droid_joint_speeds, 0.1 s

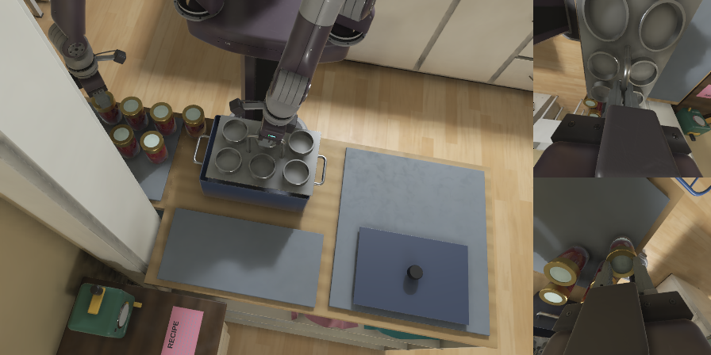R joints 41 18 36 103 0 23 8, 313 -409 112, 0 0 -100, -76 -66 0, 39. L joints -17 8 33 99 15 38 96, 401 49 206, 0 -17 -99, 100 0 0, 9. Torso joints 833. Base. Camera 869 96 1080, -39 -3 -92, -18 98 4

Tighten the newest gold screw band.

[0.02, 0.01, 0.02, 0.00, 0.02, -0.03, 2.26, 0.59, 0.00, 0.00, 0.00, 0.00, 0.00, 0.00, 0.00, 1.00, 0.000, 0.000, 0.000, 0.00]
